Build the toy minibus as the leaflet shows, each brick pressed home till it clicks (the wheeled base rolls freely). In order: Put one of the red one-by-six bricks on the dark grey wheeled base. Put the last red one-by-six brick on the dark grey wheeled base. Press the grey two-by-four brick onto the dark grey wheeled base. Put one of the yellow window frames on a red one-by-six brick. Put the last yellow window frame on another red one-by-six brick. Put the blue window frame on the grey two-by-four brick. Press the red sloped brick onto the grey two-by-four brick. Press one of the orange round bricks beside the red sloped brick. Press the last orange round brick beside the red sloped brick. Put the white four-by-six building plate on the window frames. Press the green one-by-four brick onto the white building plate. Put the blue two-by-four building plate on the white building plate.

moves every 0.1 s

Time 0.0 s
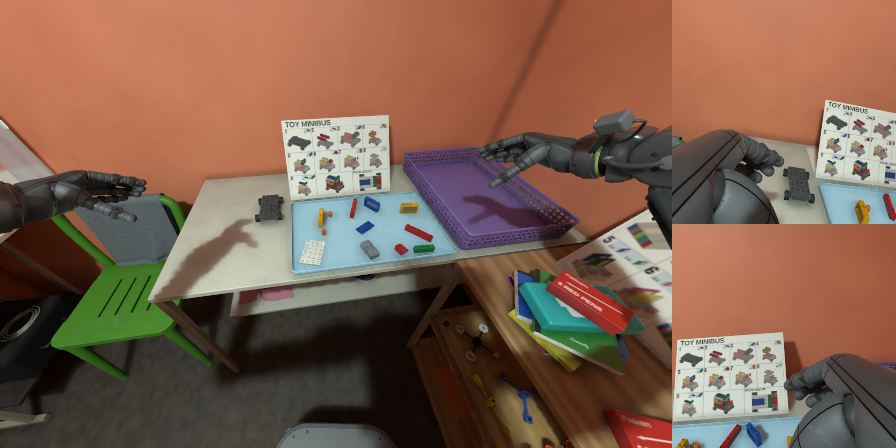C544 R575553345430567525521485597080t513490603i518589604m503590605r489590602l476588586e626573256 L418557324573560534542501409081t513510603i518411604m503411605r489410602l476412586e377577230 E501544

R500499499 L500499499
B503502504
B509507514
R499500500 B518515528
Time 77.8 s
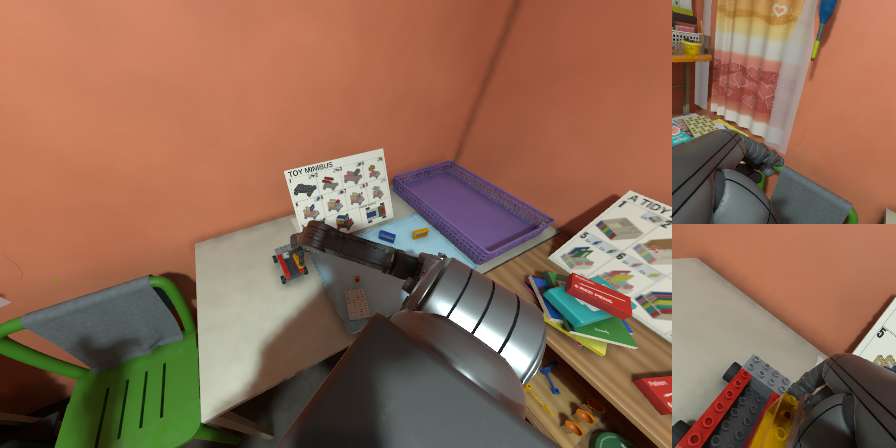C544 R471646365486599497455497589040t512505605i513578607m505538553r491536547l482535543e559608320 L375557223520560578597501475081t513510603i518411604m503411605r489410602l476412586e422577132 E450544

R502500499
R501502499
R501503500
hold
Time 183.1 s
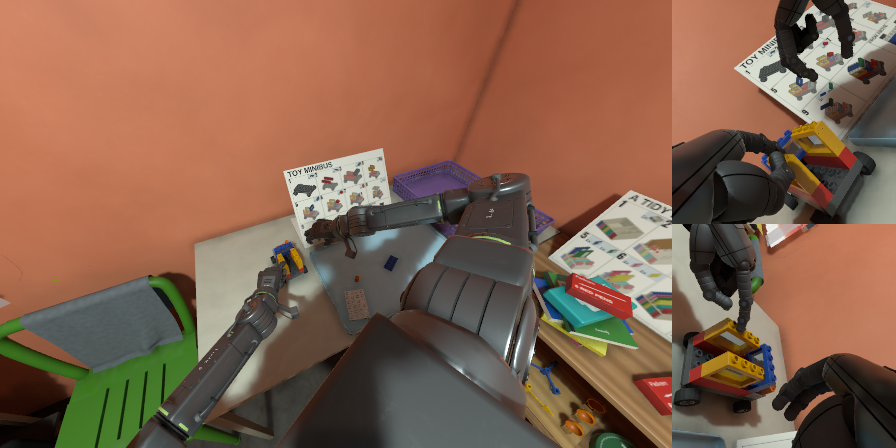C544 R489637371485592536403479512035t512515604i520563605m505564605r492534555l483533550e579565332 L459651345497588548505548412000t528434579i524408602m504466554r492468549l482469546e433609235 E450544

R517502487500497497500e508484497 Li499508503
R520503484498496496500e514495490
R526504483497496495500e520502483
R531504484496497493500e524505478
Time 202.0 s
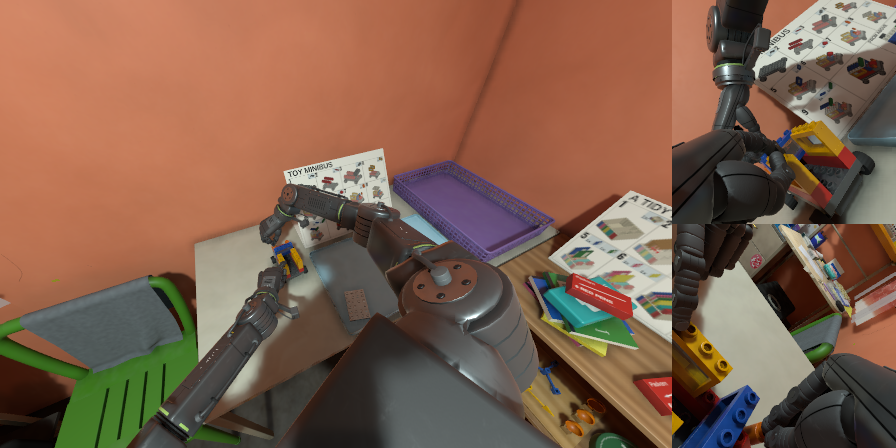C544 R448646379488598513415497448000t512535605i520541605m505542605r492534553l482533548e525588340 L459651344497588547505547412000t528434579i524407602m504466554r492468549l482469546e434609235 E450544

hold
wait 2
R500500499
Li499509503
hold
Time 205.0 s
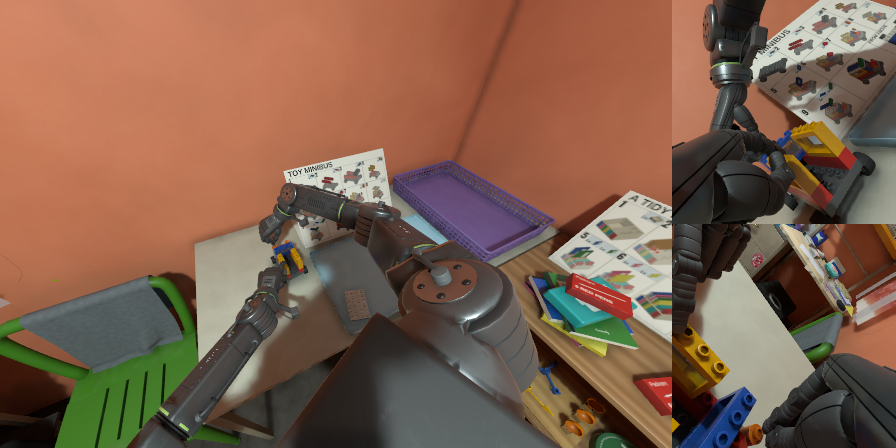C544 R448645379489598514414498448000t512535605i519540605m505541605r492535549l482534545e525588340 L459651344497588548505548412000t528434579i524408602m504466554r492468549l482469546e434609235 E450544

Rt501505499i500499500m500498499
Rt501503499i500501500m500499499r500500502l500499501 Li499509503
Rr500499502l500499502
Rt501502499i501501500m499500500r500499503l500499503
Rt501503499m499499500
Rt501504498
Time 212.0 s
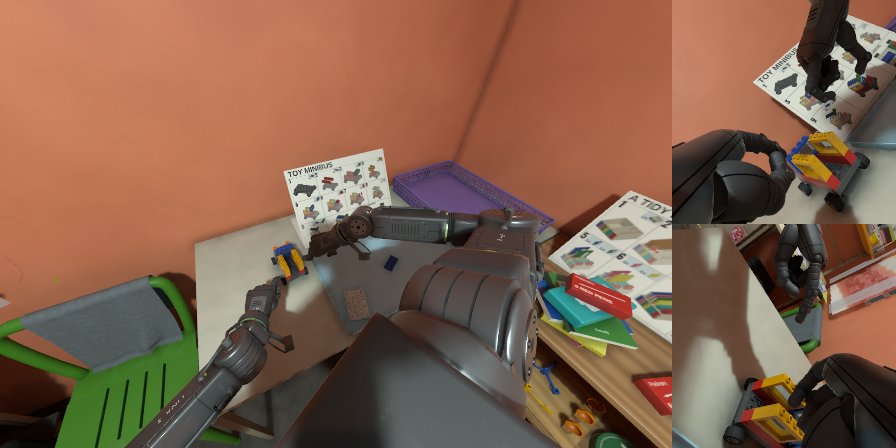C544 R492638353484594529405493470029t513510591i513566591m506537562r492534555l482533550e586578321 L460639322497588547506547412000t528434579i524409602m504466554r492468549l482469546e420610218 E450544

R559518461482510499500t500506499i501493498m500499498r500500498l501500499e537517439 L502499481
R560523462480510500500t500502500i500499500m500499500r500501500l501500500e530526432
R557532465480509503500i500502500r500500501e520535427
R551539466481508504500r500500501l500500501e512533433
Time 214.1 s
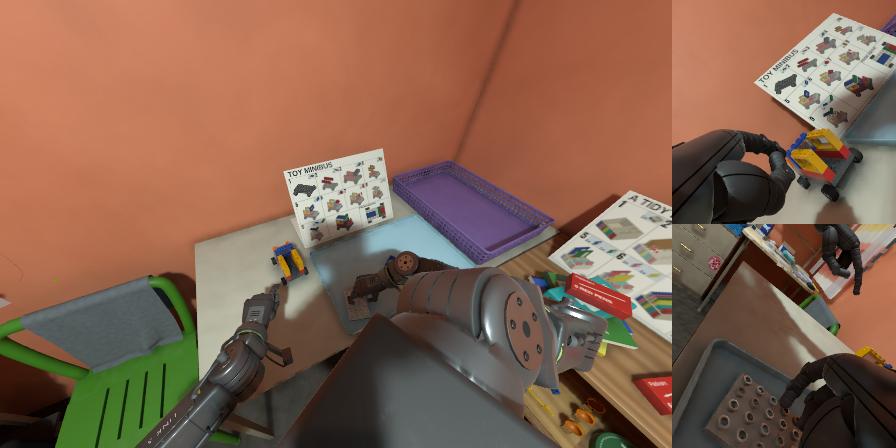C544 R521663333481598498402481491025t513513591i517565598m506536562r492534556l482533550e595596286 L461639317497588547506547412000t528434579i524408602m504466554r492468549l482469546e419611214 E450544

Ri500504503
Ri500505502
Ri500505502
Ri500505502
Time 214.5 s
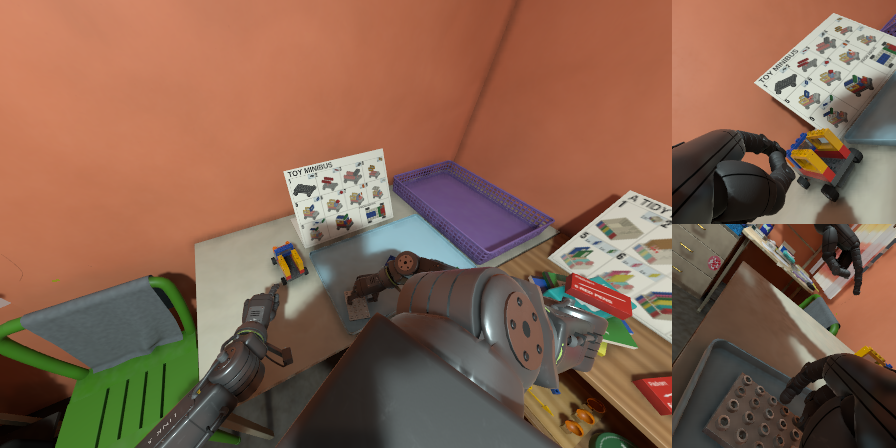C544 R521663333481598498402481491028t513513591i517572602m506536562r492534556l482533550e595596286 L461639317497588547506547412000t528434579i524408602m504466554r492468549l482469546e419611214 E450544

Ri500505502
Ri500505501
Ri500506501
R500501499i500506501
R500502499i500505500
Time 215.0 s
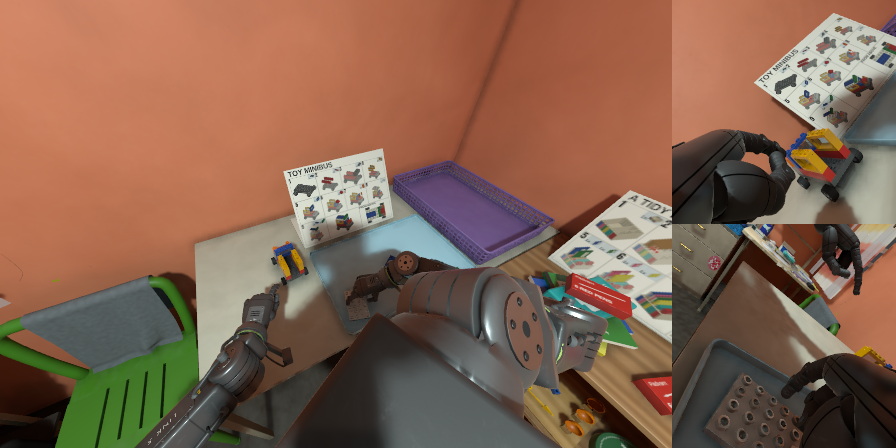C544 R521663333481598498402481491032t513513591i518580604m506536562r492534556l482533550e595596286 L461639317497588547506547412000t528434579i524408602m504466554r492468549l482469546e419611214 E450544

R500504500i500506500
R500504500i500506500
R500504500
R500504499i501506499
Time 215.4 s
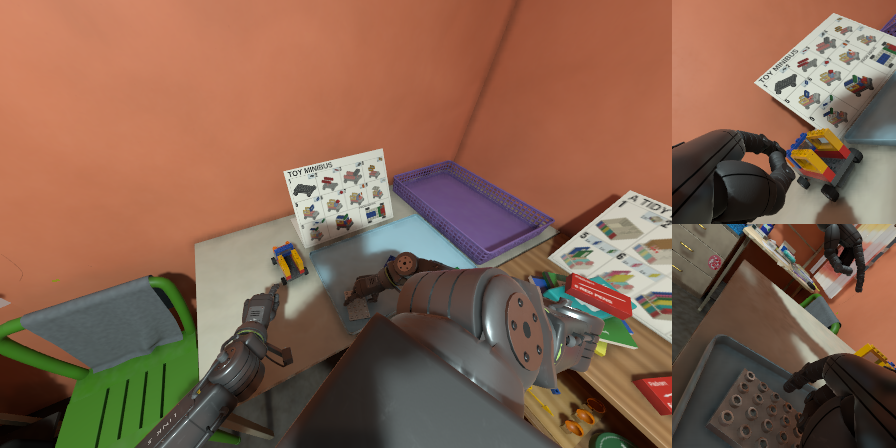C544 R521665333481598498402481491036t513513591i518587604m506536562r492534556l482533550e594597286 L461639317497588547506547412000t528434579i524408602m504466554r492468549l482469546e419611214 E450544

R500504499i501507498
R500505499i501507498
R500504499i500506498
R501504499i500504498
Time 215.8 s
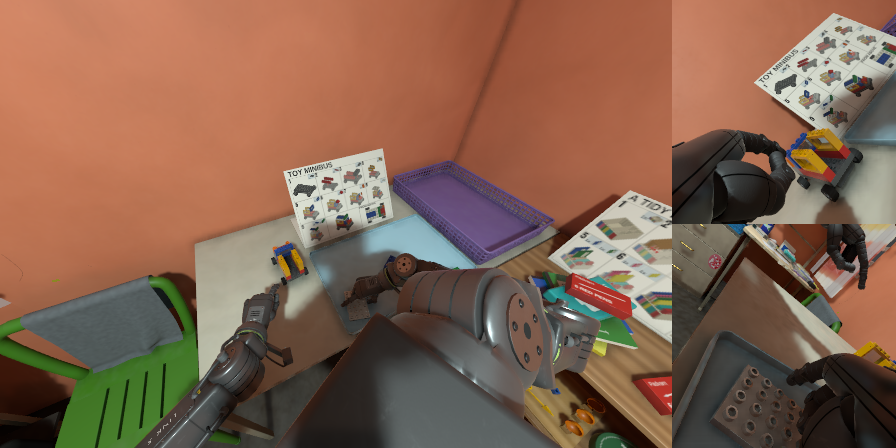C544 R521666333481598498402481491040t513513591i519595602m506536562r492534556l482533550e594598286 L461639317497588547506547412000t528434579i524408602m504466554r492468549l482469546e419611214 E450544

R501503499
R501503499
R500503499
R500503500
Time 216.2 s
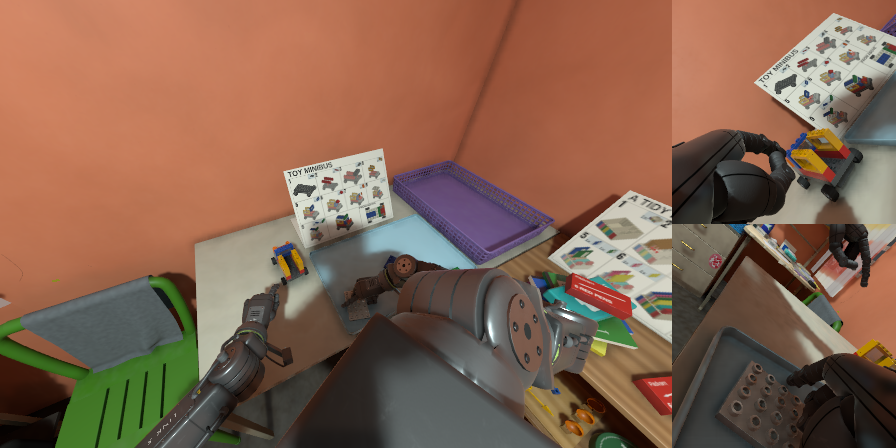C544 R521667333481598498402481491039t513513590i518594602m506536562r492534556l482533550e593598286 L461639317497588547506547412000t528434579i524408602m504466554r492468549l482469546e419611214 E450544

R500503500
R500504500
hold
hold
hold
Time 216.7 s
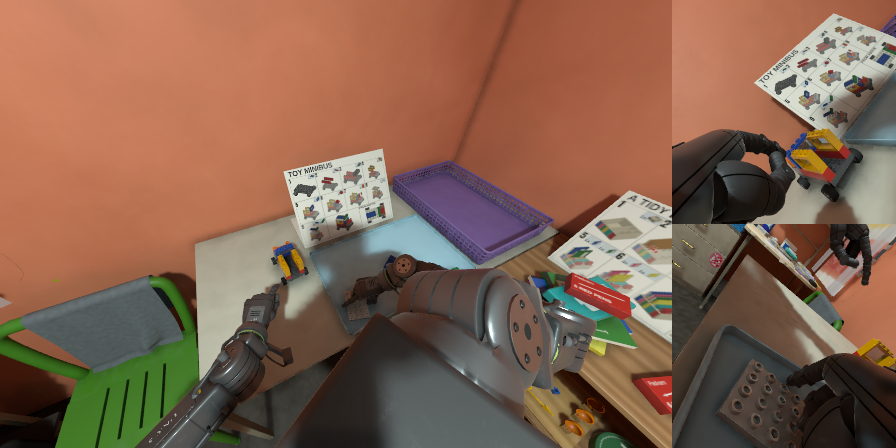C544 R521668334482598499402482491039t513514590i518594602m506536562r492534556l482533550e593599287 L461639318497588547506547412000t528434579i524408602m504466554r492468549l482469546e419611215 E450544

Ri500495502
Ri500494502
hold
hold
Ri500504498
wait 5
R500502499
hold
hold
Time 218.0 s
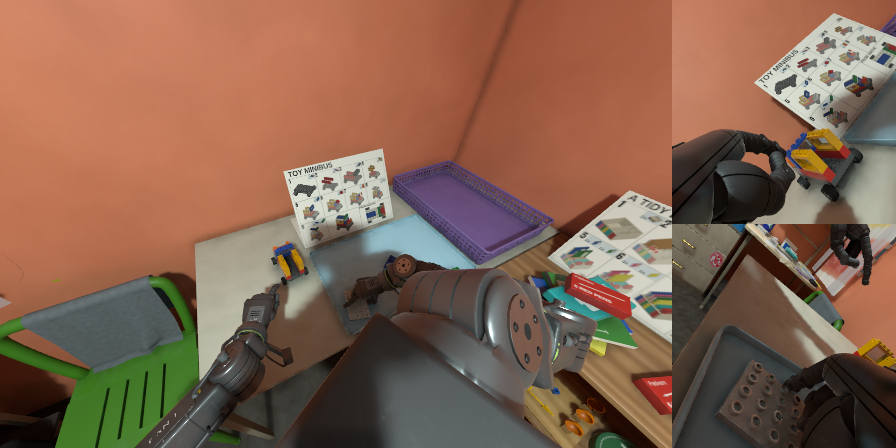C544 R521668334482598499402482491036t513514590i518589604m506536562r492534556l482533550e593598287 L461639317497588547506547412000t528434579i524408602m504466554r492468549l482469546e419611215 E450544

hold
hold
Ri500499500
hold
Ri500501500
Ri501504498
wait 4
R500501500
hold
R500500500
Rt500499500
hold
hold
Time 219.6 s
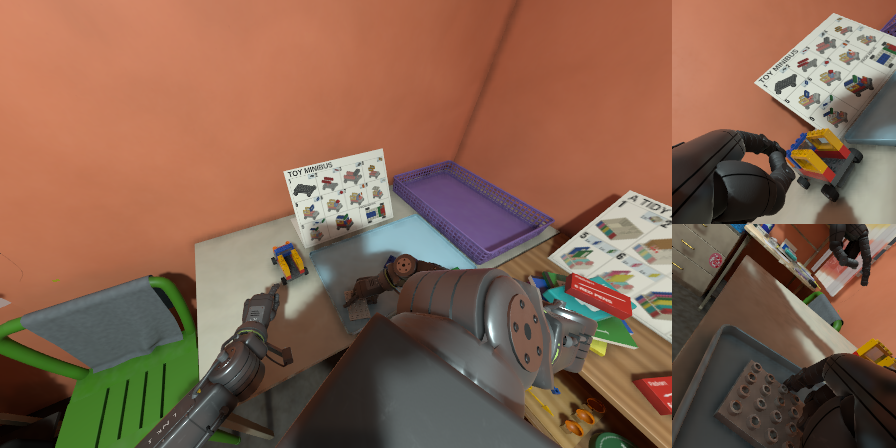C544 R521668334481598498402481491035t513514590i519587605m506536562r492534556l482533550e593598287 L461639317497588547506547412000t528434579i524408602m504466554r492468549l482469546e419611215 E450544

hold
Ri500499500
hold
Ri500501499
Ri500505498
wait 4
R500499499
R500497499
R500495499
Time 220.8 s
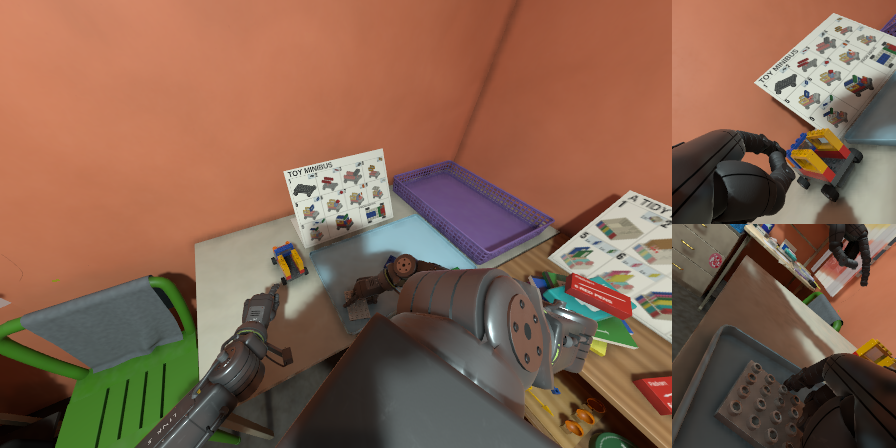C544 R521667334481598498402481491036t513513590i518589604m506536562r492534556l482533550e593598286 L461639317497588547506547412000t528434579i524408602m504466554r492468549l482469546e419611214 E450544

R500492499
R500491498
R500490498
R500491499
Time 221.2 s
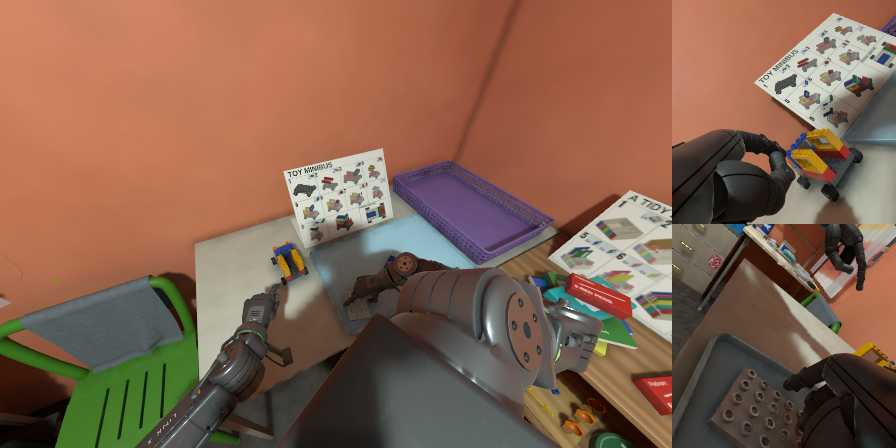C544 R521665334481598498402481491037t513513590i518589604m506536562r492534556l482533550e594597286 L461639317497588547506547412000t528434579i524408602m504466554r492468549l482469546e419611214 E450544

R500492499
hold
R500497499
hold
hold
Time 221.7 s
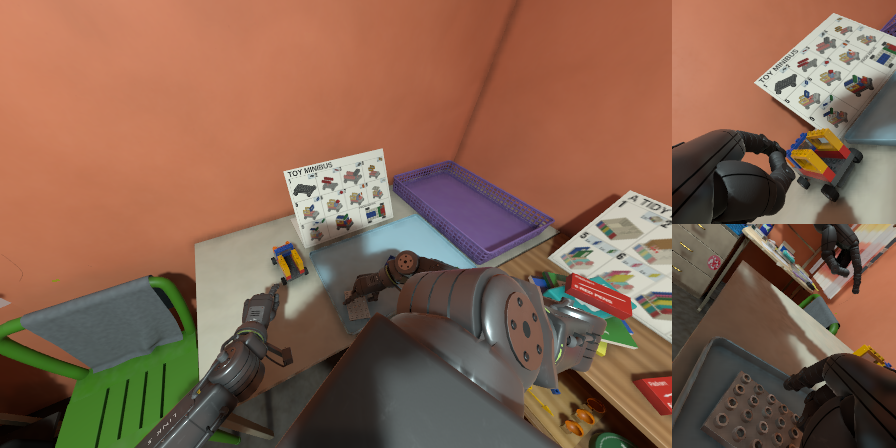C544 R521663334481598498402481491037t513513590i519589604m506536562r492534556l482533550e595596286 L461639317497588547506547412000t528434579i524408602m504466554r492468549l482469546e419611214 E450544

Ri500507497
Ri500508496
hold
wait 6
R500505499500501500500
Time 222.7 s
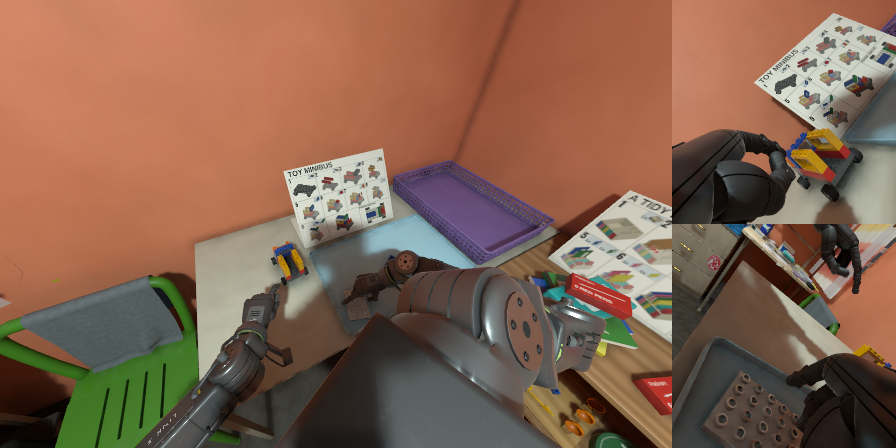C544 R521663334481598498402481491039t513513590i518594602m506536562r492534556l482533550e595596286 L461639317497588547506547412000t528434579i524408602m504466554r492468549l482469546e419611214 E450544

R501511499
R501515499
R500514499
R500509499
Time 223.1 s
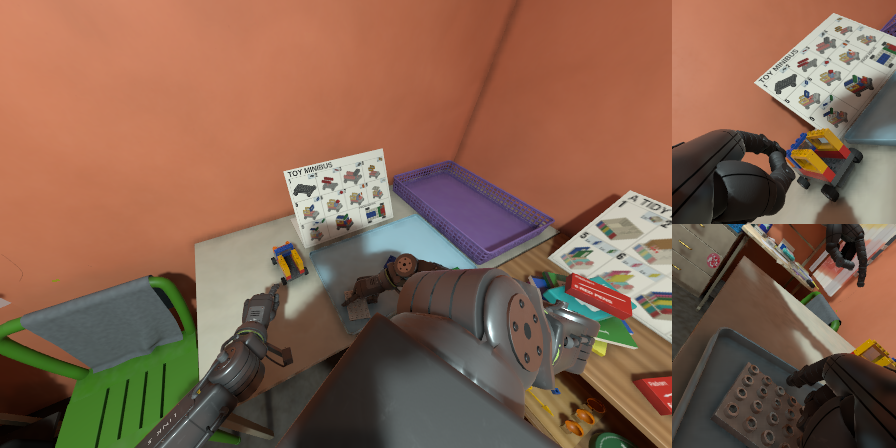C544 R521667334481598498402481492039t513513590i518594602m506536562r492534556l482533550e593598286 L461639317497588547506547412000t528434579i524408602m504466554r492468549l482469546e419611214 E450544

hold
R500503499
hold
hold
Ri499494502
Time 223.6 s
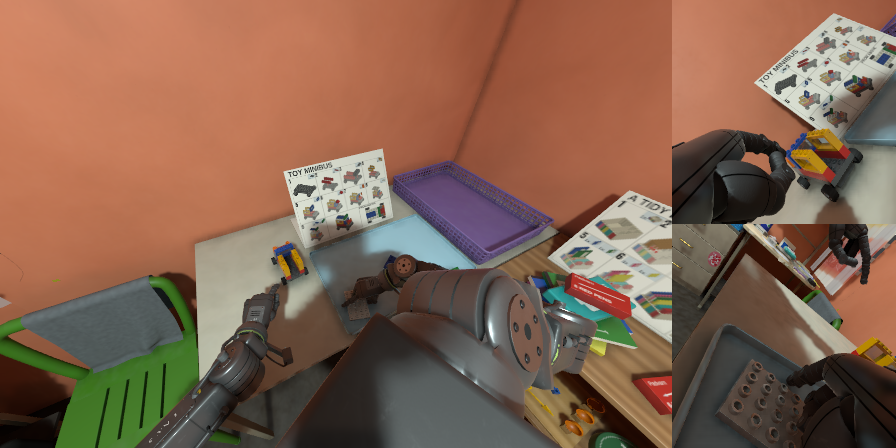C544 R522668334482598499402482492039t513514590i518594602m506536562r492534556l482533550e593599287 L461639317497588547506547412000t528434579i524408602m504466554r492468549l482469546e419611215 E450544

Ri500495502
Ri500495502
Ri501500500
Ri501505498
Ri501507497
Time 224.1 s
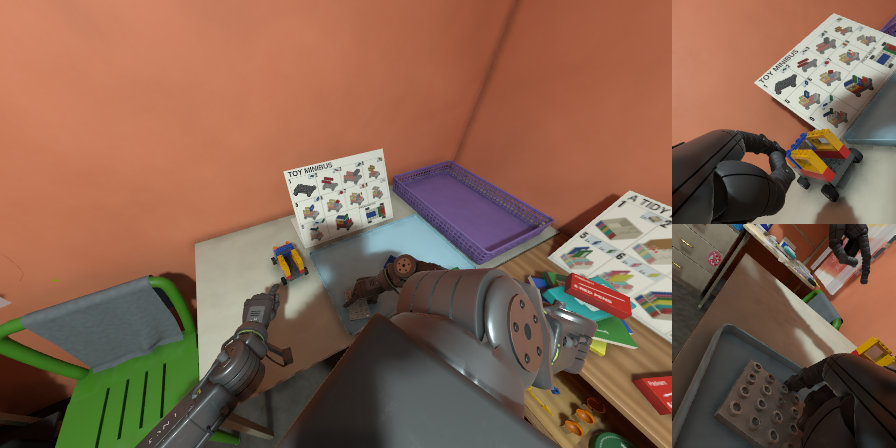C544 R522668334482598499402482492036t513514590i518589604m506536562r492534556l482533550e593599287 L461639317497588547506547412000t528434579i524408602m504466554r492468549l482469546e419611215 E450544

hold
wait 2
R500500499
R500498499
hold
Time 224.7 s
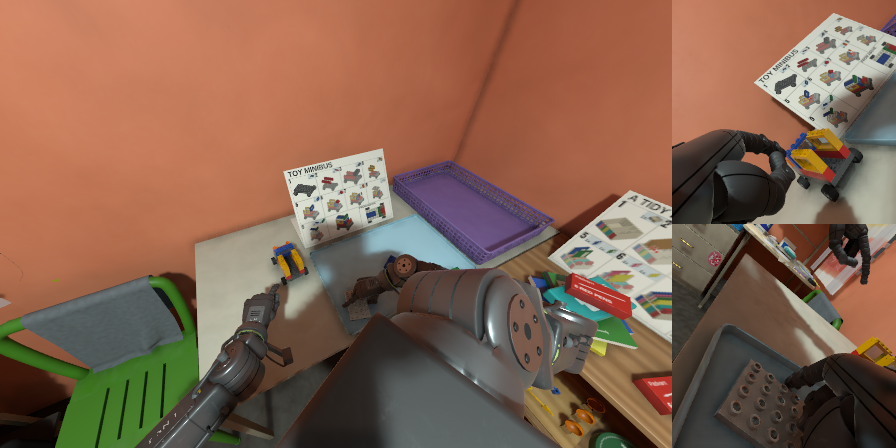C544 R522668334482598498402482492038t513514590i519592603m506536562r492534556l482533550e593599286 L461639317497588547506547412000t528434579i524408602m504466554r492468549l482469546e419611215 E450544

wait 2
Ri499500500
Ri500498501
Ri500497501
Ri500496501
R500499499i500496501
Ri499494501
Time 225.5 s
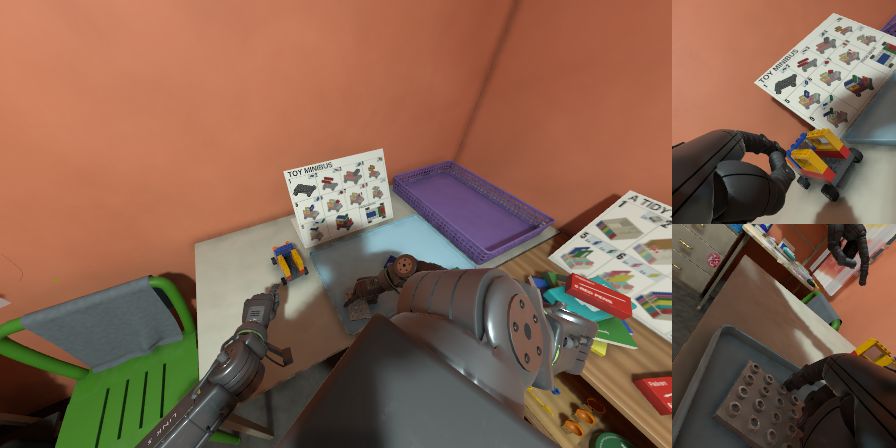C544 R522667334481598498402481492036t513513590i518587605m506536562r492534556l482533550e593599286 L461639317497588547506547412000t528434579i524408602m504466554r492468549l482469546e419611214 E450544

Ri499493501
Ri499492501
Ri500490501
Ri500487501
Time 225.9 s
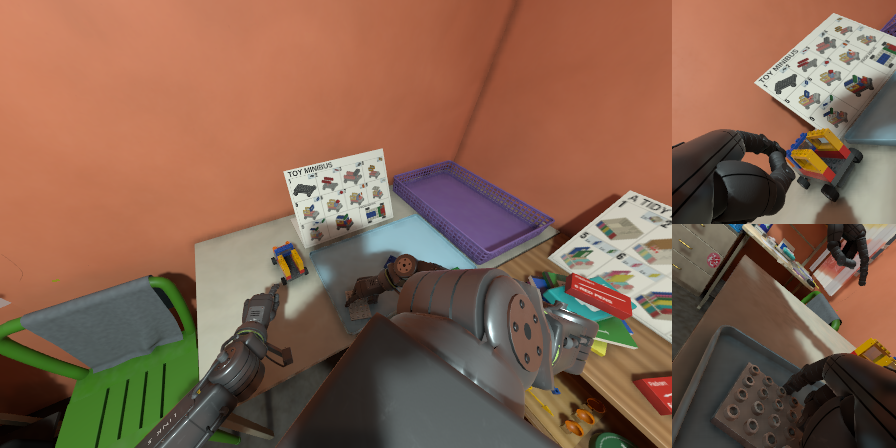C544 R522667334481598498402481492035t513512591i518583605m506536562r492534556l482533550e593599286 L461639317497588547506547412000t528434579i524408602m504466554r492468549l482469546e419611214 E450544

Ri500483501
Ri499483501
Ri499483501
hold
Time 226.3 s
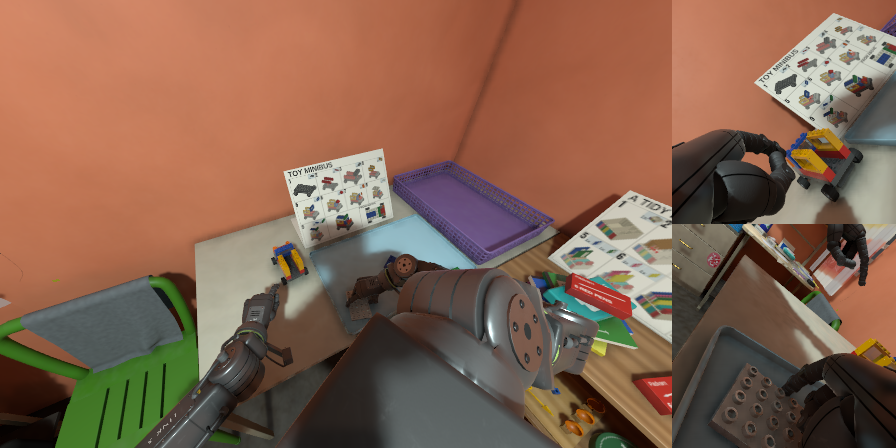C544 R522667334481598498402481492035t513511591i518581605m506536562r492534556l482533550e594598286 L461639317497588547506547412000t528434579i524408602m504466554r492468549l482469546e419611215 E450544

hold
R500501499
hold
R500500499
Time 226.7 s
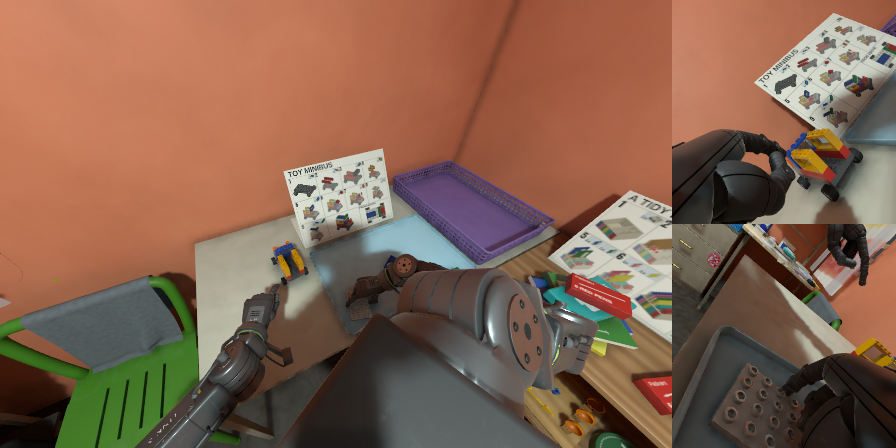C544 R522667334481598498402481492035t513511591i518581605m506536562r492534556l482533550e593599286 L461639317497588547506547412000t528434579i524408602m504466554r492468549l482469546e419611215 E450544

R500498499
R500495499
R500492499
R500490499
R500490499
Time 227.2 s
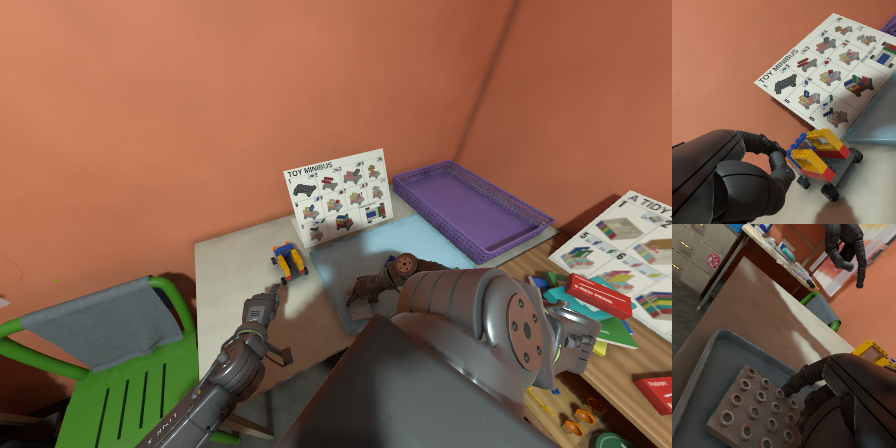C544 R521665334481598498402481492035t513510592i518579605m506536562r492534556l482533550e594598286 L461639317497588547506547412000t528434579i524408602m504466554r492468549l482469546e419611214 E450544

R500491499
R500492499e504494502
hold
hold
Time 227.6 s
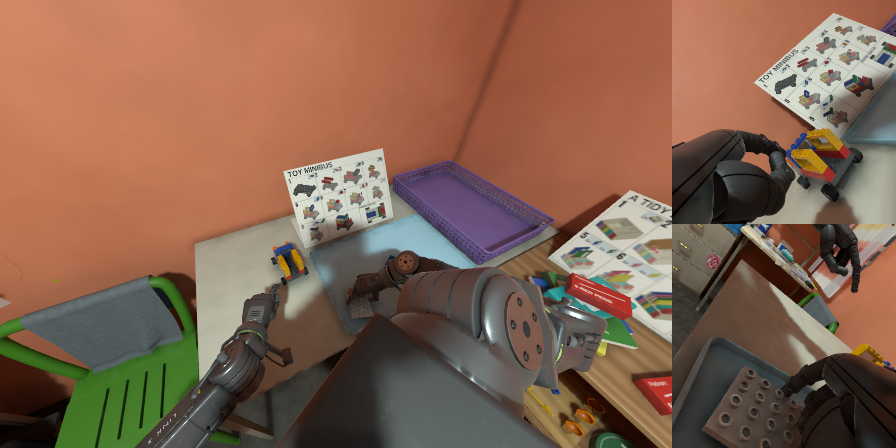C544 R521663334481598498402481492035t513510592i518579605m506536562r492534556l482533550e595596286 L461639317497588547506547412000t528434579i524408602m504466554r492468549l482469546e419611214 E450544

R500498499
hold
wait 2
R498487500501499500500
R494474502502499499500
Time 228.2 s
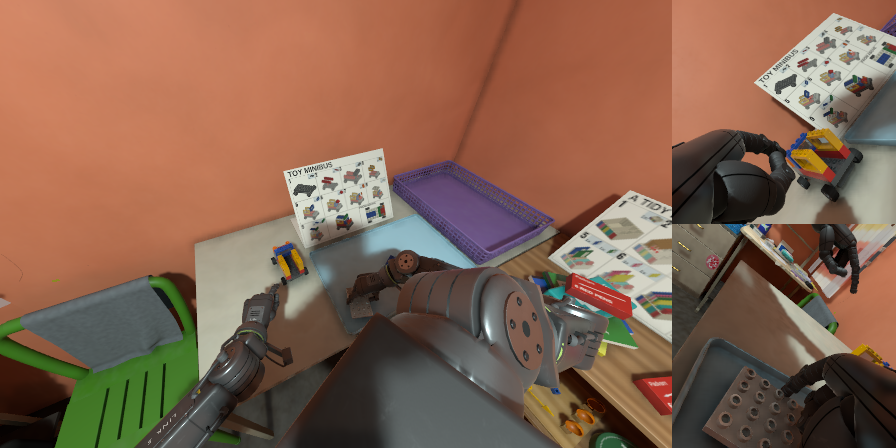C544 R521662334481598498402481491035t513510592i518579605m506536562r492534556l482533550e595595287 L461639317497588547506547412000t528434579i524408602m504466554r492468549l482469546e419611214 E450544

R483460508506497497500
R471453514510495495500
R458454520515493495500
R450460524519492495500
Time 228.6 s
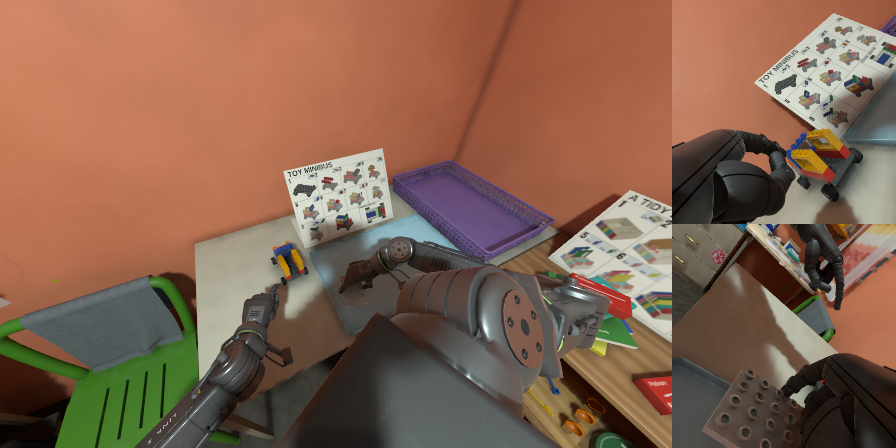C544 R514649338486599507402487485035t513510592i518579605m506536562r492534556l482533550e596590294 L461639317497588547506547412000t528434579i524408602m504466554r492468549l482469546e419611215 E450544

R444468527521491497500
R440474529520490500500
R437480531514489502500
R437485534507488503500
